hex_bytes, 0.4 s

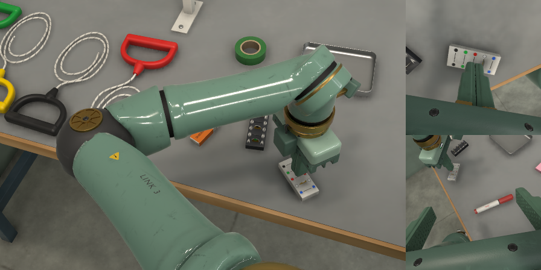R 364 535 382, -59 67 44, 65 8 76, 110. L 112 738 461, 0 100 0, 43 0 -90, 0. Camera 782, -5 81 58, 100 6 0

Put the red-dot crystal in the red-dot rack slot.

80080080080080080000080380183B80B807800FDA
